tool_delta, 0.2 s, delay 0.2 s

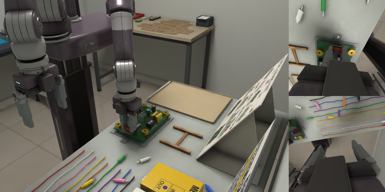R -264 362 560, 0 100 1, -57 1 -82, 94. L -69 559 758, 0 100 0, -82 1 57, 29. Base. Camera 606, -1 50 87, 100 2 0

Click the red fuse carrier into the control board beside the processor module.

R500500500 L500500504500500500471 B500500500
